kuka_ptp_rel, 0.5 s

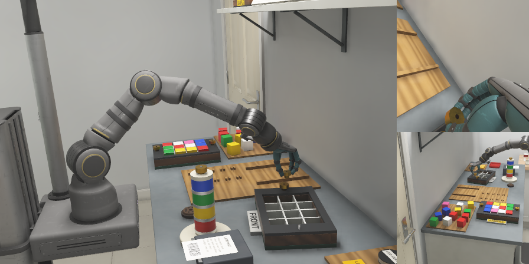R joints -22 41 -39 84 69 36 -65, 638 -2 1010, 8 2 -100, 97 24 9, 19, tips 13 21 105, 18 54 106, 3 52 105. Torso joints 594. Base. Camera 222 -1111 1493, 13 95 -28, 99 -16 -7

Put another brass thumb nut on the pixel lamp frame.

PTP_REL {A1 17.53, A2 1.75, A3 -0.26, A4 -2.52, A5 4.47, A6 11.44, A7 -14.46}
GRIP(4.7)
SET_thumb({thumb_x -1.0, thumb_y -3.8, thumb_z 2.1})
SET_index({index_x 0.0, index_y 1.9, index_z 0.2})
SET_middle({middle_x -0.3, middle_y 2.3, middle_z 1.3})
